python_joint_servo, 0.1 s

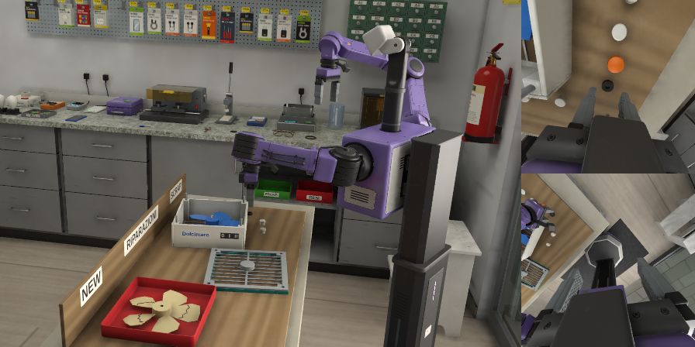R joints 154 34 65 94 96 128 -171, 408 -119 450, 0 0 -100, 0 -100 0, 94. L joints 100 34 68 93 -57 -88 122, 535 149 65, -1 0 -100, 65 -76 -1, 40. Torso joints 721. Base. Camera -708 1564 787, 62 -73 -31, -75 -66 5
right.servo_j([2.692, 0.594, 1.137, 1.641, 1.676, 2.228, -2.992])
right.gripper.move(0.094)
left.servo_j([1.750, 0.593, 1.178, 1.621, -0.994, -1.529, 2.133])
left.gripper.move(0.040)
torso.move(0.721)
base.move(0.000, 0.000, 0.000)

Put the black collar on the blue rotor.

right.servo_j([2.691, 0.597, 1.137, 1.644, 1.677, 2.226, -2.990])
left.servo_j([1.730, 0.595, 1.172, 1.621, -1.026, -1.501, 2.125])
